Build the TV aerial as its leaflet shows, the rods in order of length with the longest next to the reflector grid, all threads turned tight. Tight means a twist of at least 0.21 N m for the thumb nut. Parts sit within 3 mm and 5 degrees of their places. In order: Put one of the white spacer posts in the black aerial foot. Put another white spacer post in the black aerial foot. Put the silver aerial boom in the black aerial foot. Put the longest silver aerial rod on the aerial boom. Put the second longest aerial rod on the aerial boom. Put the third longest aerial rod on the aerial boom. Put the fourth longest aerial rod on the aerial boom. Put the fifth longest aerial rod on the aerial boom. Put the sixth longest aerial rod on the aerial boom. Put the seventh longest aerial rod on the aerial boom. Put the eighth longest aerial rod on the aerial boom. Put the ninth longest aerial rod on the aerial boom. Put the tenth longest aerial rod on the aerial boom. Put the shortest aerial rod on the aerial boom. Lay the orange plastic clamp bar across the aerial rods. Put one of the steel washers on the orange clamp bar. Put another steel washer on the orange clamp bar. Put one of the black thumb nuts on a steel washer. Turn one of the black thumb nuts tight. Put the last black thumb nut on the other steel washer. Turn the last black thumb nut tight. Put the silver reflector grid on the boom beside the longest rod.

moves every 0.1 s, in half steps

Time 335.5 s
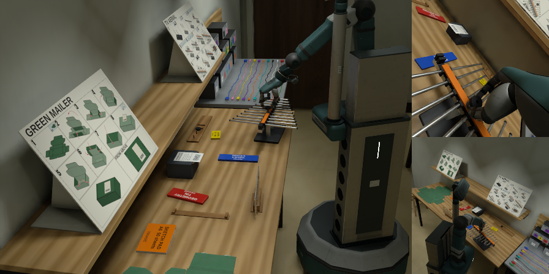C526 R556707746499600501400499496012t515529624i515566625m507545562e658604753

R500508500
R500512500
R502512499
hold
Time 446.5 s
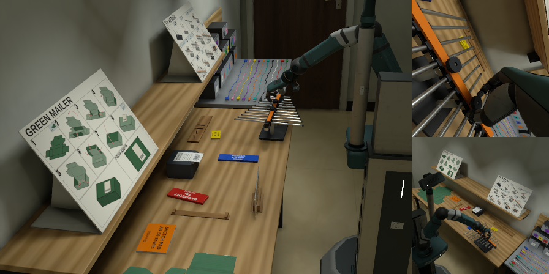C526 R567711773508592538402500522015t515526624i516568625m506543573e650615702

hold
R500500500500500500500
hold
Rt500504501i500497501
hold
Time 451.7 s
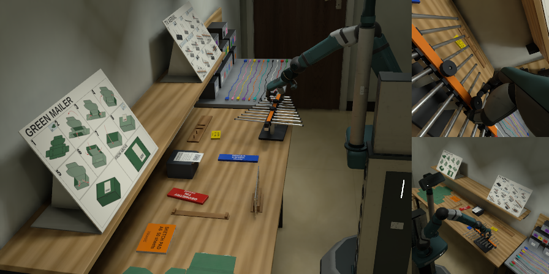C526 R567711773509595529405500531016t515525624i515569626m506543574e649615703

Rt500505500i500494500
Rt500505500i500499500
Rt500504499i500494498
Rt501514496i502484495m500500498
Rt502523492i503475491m500500497
Rt503525491i504474490m500500497
R501498502497506502500m500500497
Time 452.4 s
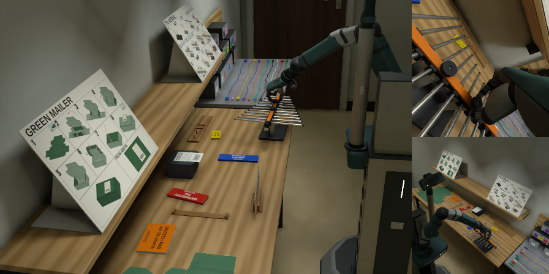C526 R567711773509595529405500531011t514528624i515565625m507544571e649615703

R502498506478530510500t504525491m500500497
R504496509458560521500m500500497
R506498513452574529500m500500497
R509498511457578536500
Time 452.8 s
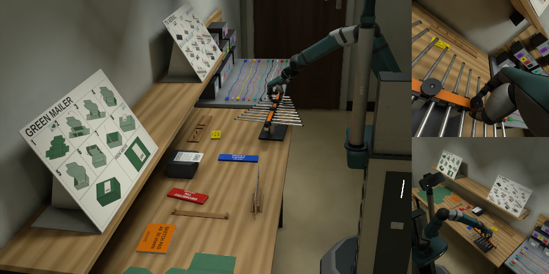C526 R567711773500600501425499566010t511529624i515564625m507544567e649616705

R511500505463576542500t507525491i504476491m500500497
R512502504467572544500
R511500502480546531500
R507500503492520513500t513523492m500501498
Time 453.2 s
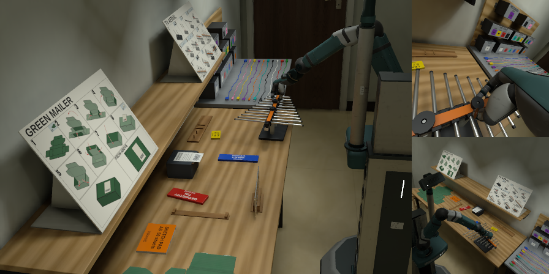C526 R567711773473595487458500591008t507531623i515564625m507544565e651615704

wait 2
Rt512518495i503482494
Rt504506499i501494499
Rt500499500i500501500m500500501
Rt500497500i499503500
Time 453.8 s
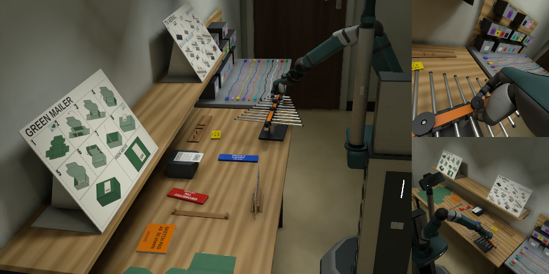C526 R567711773472595487458500591010t506530623i516565626m507545563e652615704

Rt500495500i499504500
Rt505493501i500506500m500499505
R503500501t506494501i500505500m500499507
Rt506497501i500502500m500499507
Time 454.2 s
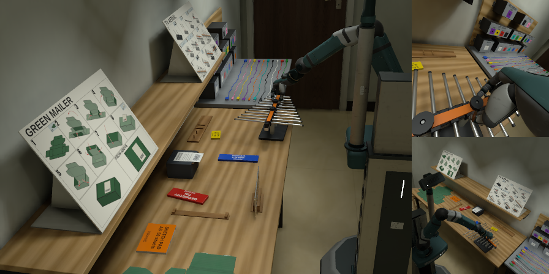C526 R568711774472595487458500591019t510523624i515571626m507544568e652615704

Rt504499501m499500505
Rm499500503
Rt502500500m500500502
hold
Rm500500501
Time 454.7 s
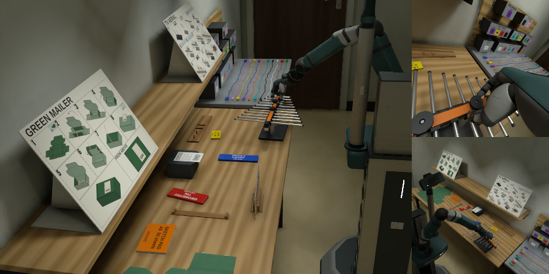C526 R568711774472595487458500591020t515522624i515572626m507543573e652615704

R500500500503496498500
R496500498514476488500
R495498496525456476500
R494498494534442468500
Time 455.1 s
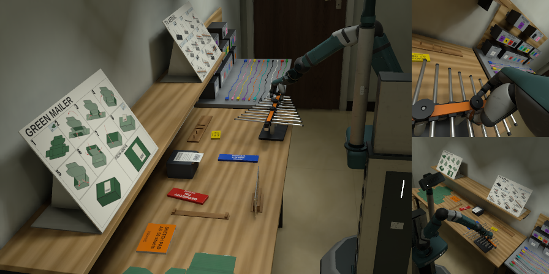C526 R568711773485599495440496580020t515522624i515572626m506543574e651615704

R494498494535438467500
R493500493538436467500
R493500493537438468500
R496500493533446473500
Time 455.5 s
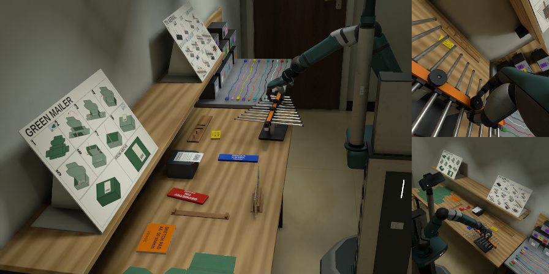C526 R567711773506598519411496545020t515522624i515572626m506543574e650615704

R497500495524458479500
R499500496516476487500
hold
hold
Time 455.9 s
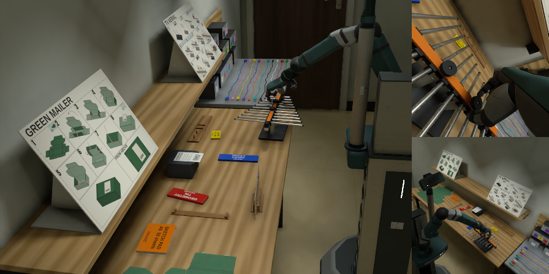C526 R567711773509595529405500531020t515522624i515572626m506543574e649615703

hold
R500500500500500500500t500504500i500494500
hold
Rt500504500i500494500
Rt500504500i500494500
Rt500504500i500499499
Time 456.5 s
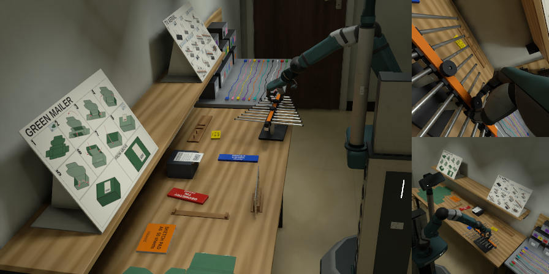C526 R567711773509595529405500531013t515526624i515566626m506543574e649615703

Rt501504499i501493498
Rt502514496i503483495m500500498
Rt503524491i505473490m500500497
R501498502487516506500t503527490i505472488m500500497
R501498504467546515500i502472488m500500497
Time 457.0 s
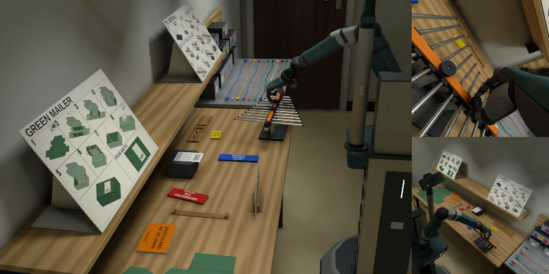C526 R567711773509596526406499534010t514529624i519564625m506543571e649615704

R502498506455568526500m500500497
R506496508453576531500t508527490i504474489m500500497
R506498506458576538500m500500497
R507498507463576546500
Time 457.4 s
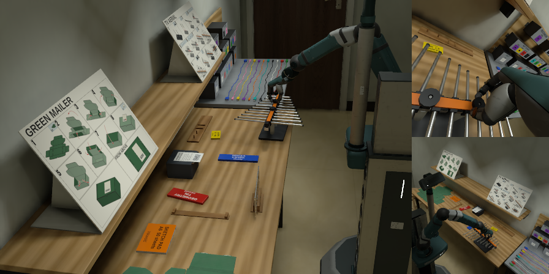C526 R566711772493600494434500575008t512530623i516562625m506543568e649616705

R514498510473562539500t509525491m500500497
R512498507486532522500
R510496508
R509496506t511525491m500501498
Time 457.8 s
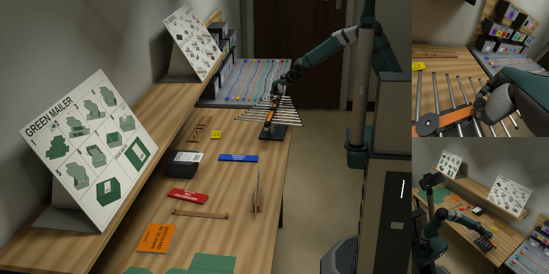C526 R566711773473595487457500590008t512530623i516562625m506543565e651615704

hold
R505496504
hold
hold
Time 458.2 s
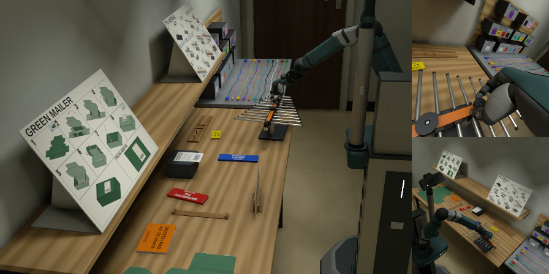C526 R566711773473595487457500590008t513530623i517562625m506544563e651615704

hold
Rt505513496i501487496
Rt500501500i500501500
Rt500498500i500502500
Rt500496500i500504500
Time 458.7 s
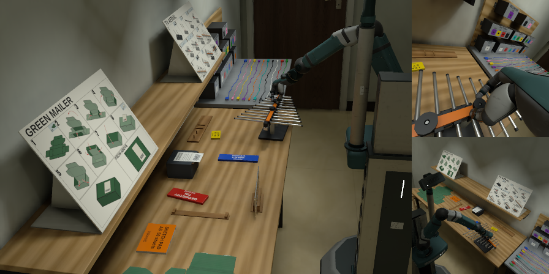C526 R567711773473595487457500590012t512527624i516564625m506544563e651615704

Rt502495500i500506500m500499503
R503500501t503495500i499507500m500500506
Ri499505500m500500506
Rt501499501i499502500m500500506
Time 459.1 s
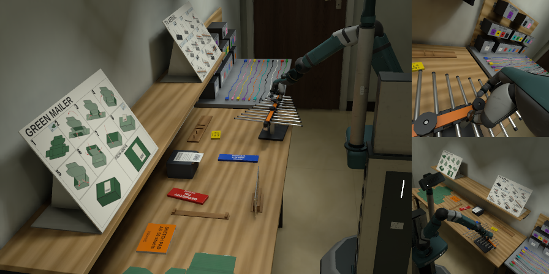C526 R567711773473595487458500591020t515522624i516571625m506544569e651615704

Rm500500505
Rm500499503
Rt501500500m500500502
hold
Rm500500501
R500486500t500505500i500490500m500500501
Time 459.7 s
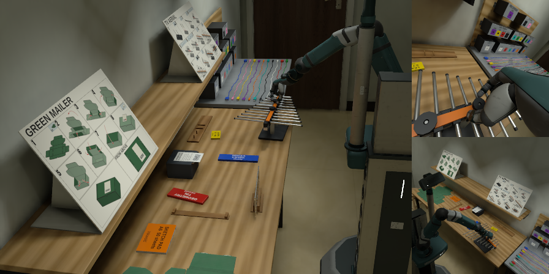C526 R567711773473595487458500591020t515522624i515571625m506543573e651615704

R500460500
R496440491503492498500t500505500i500495500
R491432472512478492500t500504500i500497500
R485446460517466486500t500504500
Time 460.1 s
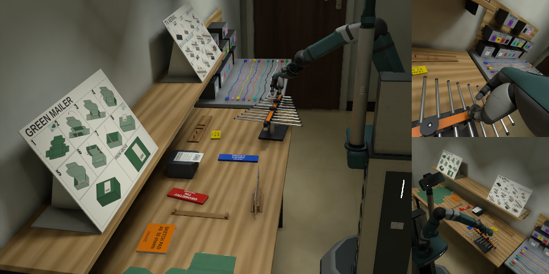C526 R566701771476596489452498588011t515528624i515563625m506543574e655612700

R484468458519464485500t500501500
R484486462516468487500t500507498i501492498m500500499
R487496470512476492500t500501500i500499500m500501500
R491498479508486494500t500501500i500501500
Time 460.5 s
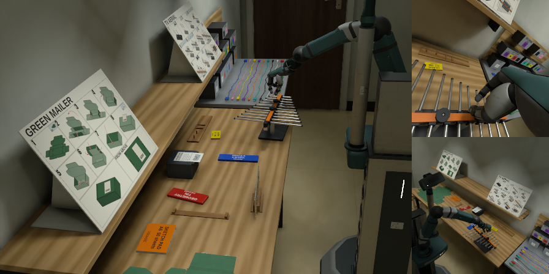C526 R564696764486599496433494574003t515533624i516558625m506543574e656611697

R496498491503494498500m500500501
hold
R499500498500500500500
hold
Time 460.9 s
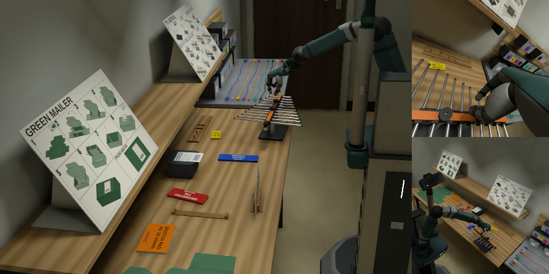C526 R563696763487599497431493572006t515531624i516561625m506544575e656611696

B498500500
B493500500
B484500500
B475500500
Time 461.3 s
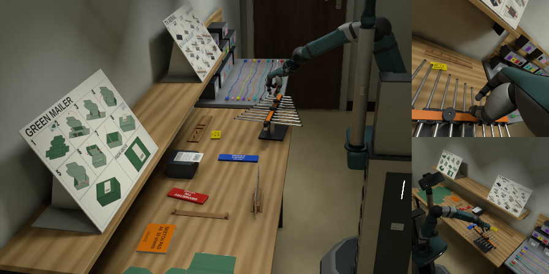C526 R563696760487599497431493572006t515531624i516561625m506544575e655611693

B467500500
R502498499 B460500500
B453500500
B446500500
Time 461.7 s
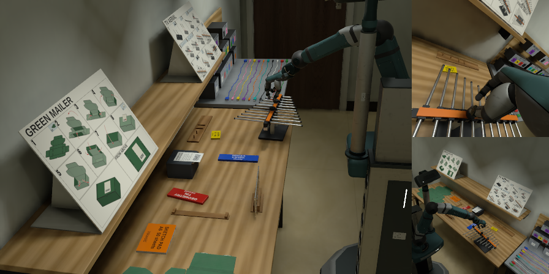C526 R560696745487599497431493572006t515531624i516561625m506544575e652611678

B440500501
B435500501
B431500501
B428500500
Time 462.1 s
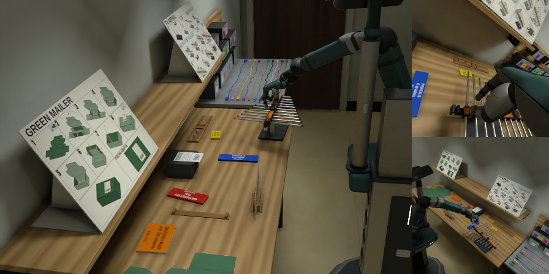C526 R554696719487599497431493572006t515531624i516561625m506544575e647611652

B426500500
B425500500
B425500500
B427500501
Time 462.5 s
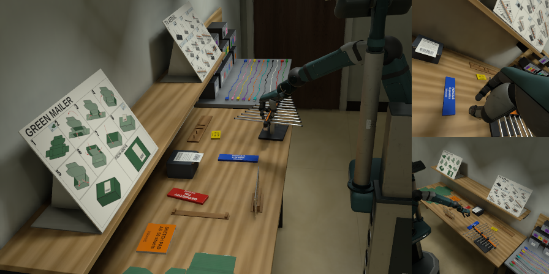C526 R548696688487599497431493572006t515531624i516561625m506544575e641611622

B429500501
B431500501
B435500500
B440500500
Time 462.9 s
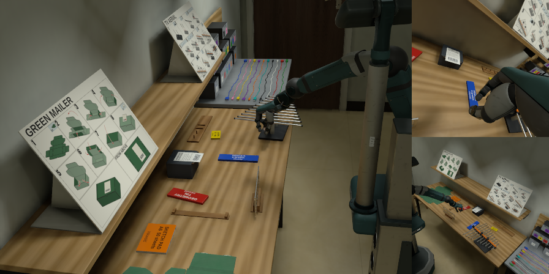C526 R542696660487599497431493572006t515531624i516561625m506544575e635611594

B447500500
B453500500
B460500500
B468500500
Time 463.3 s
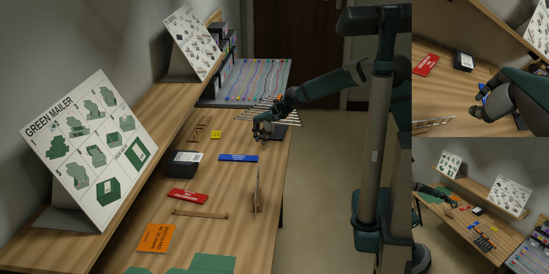C526 R538696641487599497431493572006t515531624i516561625m506544575e631611575

B476500500
B484500500
hold
hold
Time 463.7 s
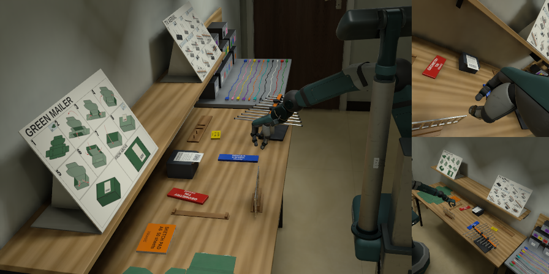C526 R536696633487599497431493572006t515531624i516561625m506544575e629611567

hold
hold
hold
R497510485507488496500
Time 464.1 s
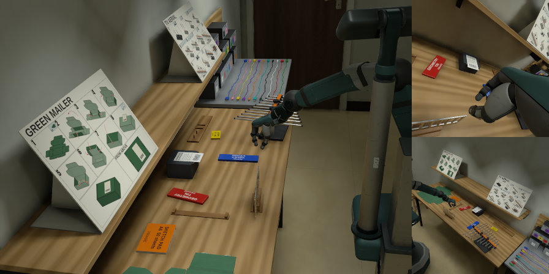C526 R536696634487599497431493572006t515531624i516561625m506544575e629611568

R493520468515474490500
R488532450523458484500
R483538439529448483500
R485546435529446483500
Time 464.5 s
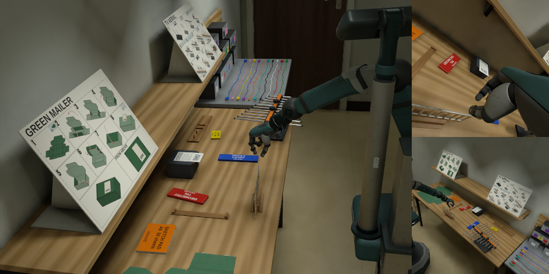C526 R534702626496599510414491549006t515531624i516561625m506544575e628610566

R487550437528450484500
R489556447523458487500
R489558459519468492500
R493552476509482496500
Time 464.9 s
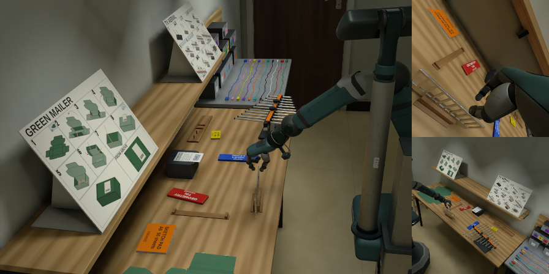C526 R532713616500596527402494520006t515531624i516561625m506544575e624612565

R498540489
R501522497
R499508498500500500500
hold
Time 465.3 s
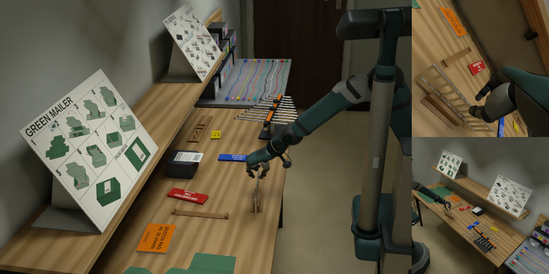C526 R532719615500596528402495517006t515531624i516561625m506544575e621613566

hold
R500512500
R502522499
R502528499
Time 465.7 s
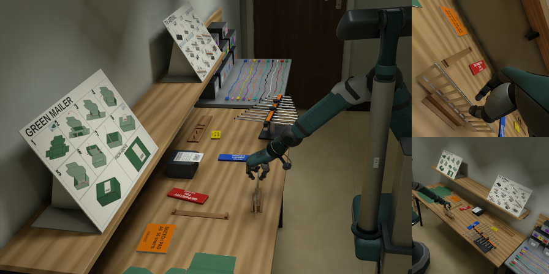C526 R532721615500596528402495517006t515531624i516561625m506544575e620614566

R500524500
R500514500
hold
hold
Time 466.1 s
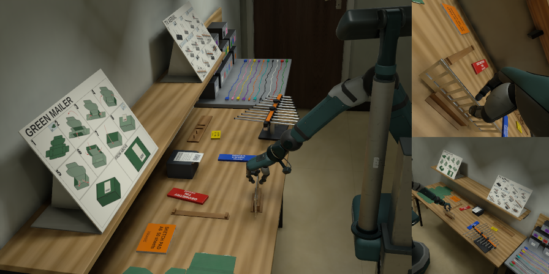C526 R532724614500596528402495517006t515531624i516561625m506544575e619615567

hold
Rt500505500i500496500
hold
Ri501496500
Rt500504500i501496500
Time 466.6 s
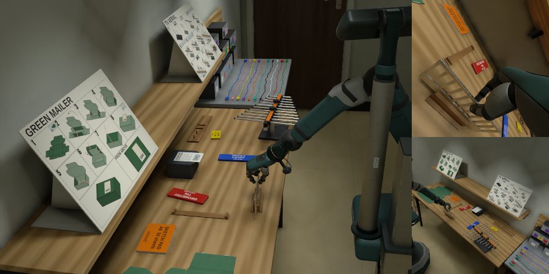C526 R532724614500596528402495517000t515536624i516557625m506544575e619615567

Rt500504500i501496500
Ri500496500
Rt500504500i500495500
Rt500502499i500497499m500500499
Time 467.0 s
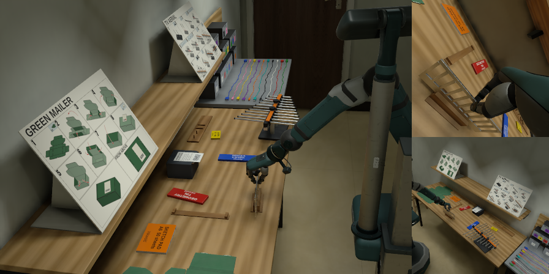C526 R532724614500596528402495517000t515538625i516554626m506544575e619615567

Rt500506498i501494497m500500497
Rt501508497i502491496
R501490502i501493496m500500497
R501472502t501511497i502491497m500500497
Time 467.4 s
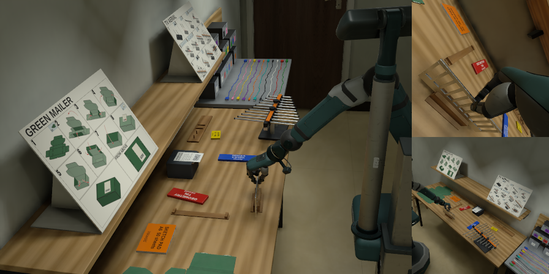C526 R532724615500596528402495517000t515539624i517553625m506544572e619615567

R500458500m500500497
R502454499i502490497m500500497
R502466499i501489496m500500497
R500482500
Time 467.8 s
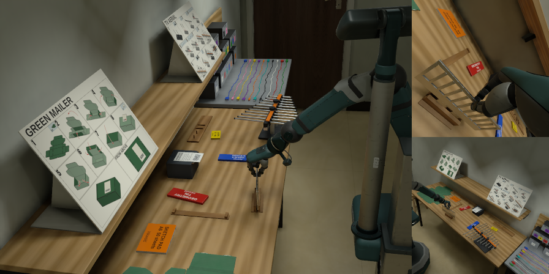C526 R532716615499596528402495517000t515540624i517554626m507544568e623612565

Rm500500497
hold
Rm500500497
R497486499
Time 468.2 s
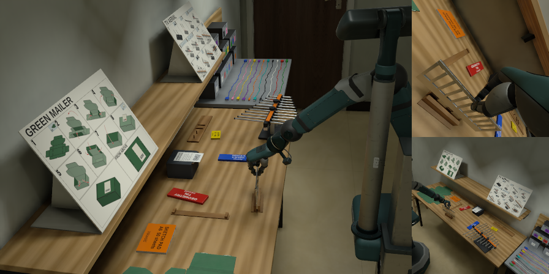C526 R532715615500596528402495517000t515540624i516554626m507544565e623612565

R489464498500498500500
R469446490501496502500m500501499
R442438481501492502500
R418438475501488502500
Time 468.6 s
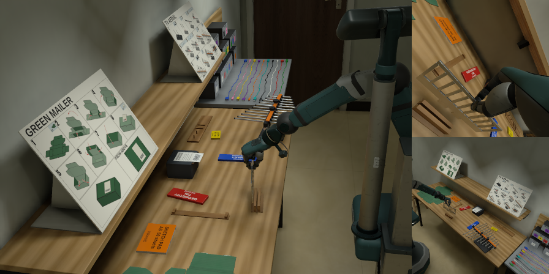C526 R526706613498596528401494514000t515540624i516554626m507545563e624612563

R406442471501486502500
R400444469501486502500
R396448466502486503500
R398452467502488503500
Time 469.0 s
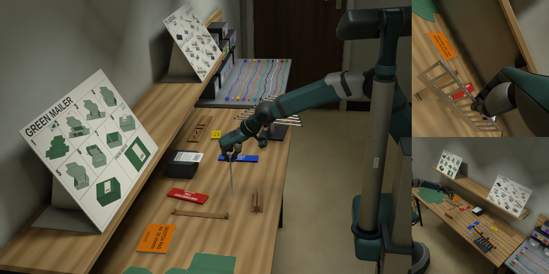C526 R505694607495596529400493504000t515540624i516554626m507545563e615616564

R407456469502490503500
R419462472502490503500
R431468476501492502500
R446474481499494503500
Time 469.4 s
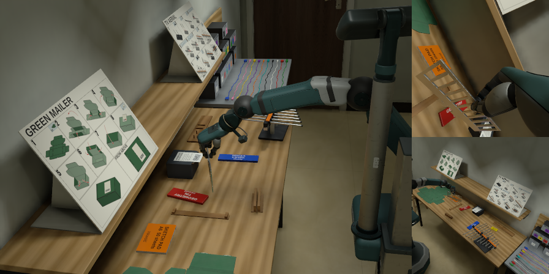C526 R488686602492595529400492497000t515540624i516554626m507545563e604623564

R458480485499496503500
R473488489
hold
hold
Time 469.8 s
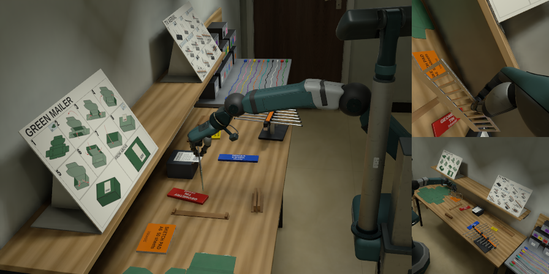C526 R482684600490595529400491495000t515540624i516554626m507545563e600626564

hold
R500498500
hold
hold
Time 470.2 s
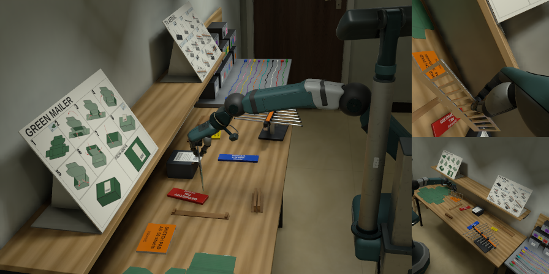C526 R482684600490595529400491495000t515540624i516554626m507545563e600626564

B501500500
B505500500
B510500500
B515500499
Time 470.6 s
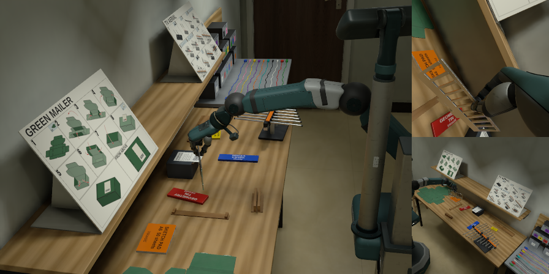C526 R482684601490595529401491495000t515540624i516554626m507545563e600626566

B520500499
B526500498
B531500498
B536500498
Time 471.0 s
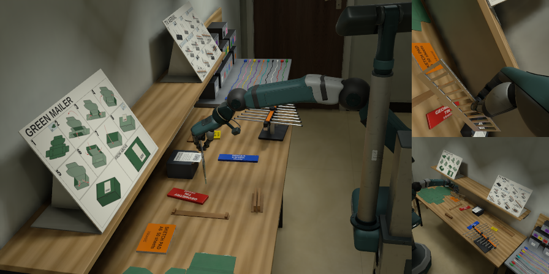C526 R485684612490595529400491496000t515540624i516554626m507545563e603626576

B541500498
B545500498
B550500497
B554500497
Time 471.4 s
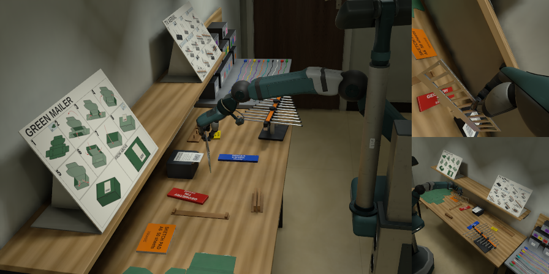C526 R489684630490595529400491496000t515540624i516554626m507545563e607626594

B558500497
B561500497
B564500496
B567500496
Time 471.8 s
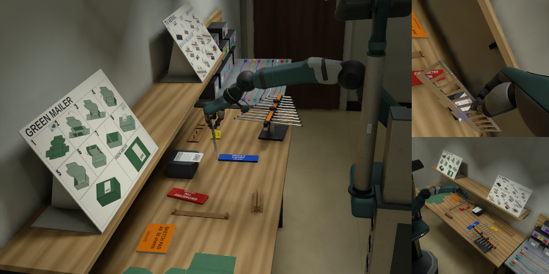C526 R495684656491595529400491497000t515540624i516554626m507545563e612626619

B570500496
B573500496
B574499496
B576499496
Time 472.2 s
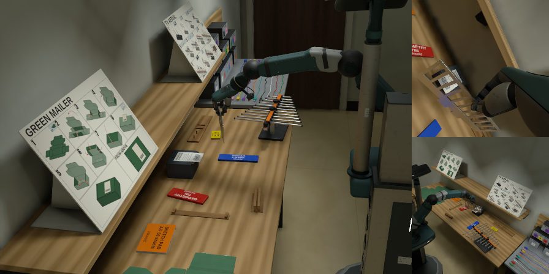C526 R502684687491595529400491498000t515540624i516554626m507545563e619626648

B577500497
B579500498
B579500496
B579499495
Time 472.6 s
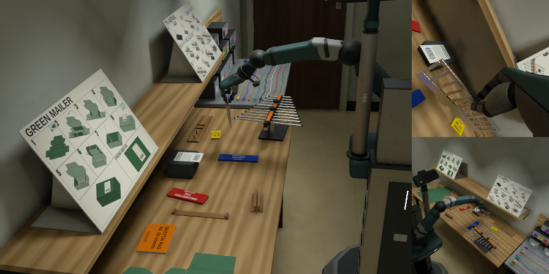C526 R510684720491595529400491499000t515540624i516554626m507545563e627626680

B579500496
B578500497
B578500497
B576500495
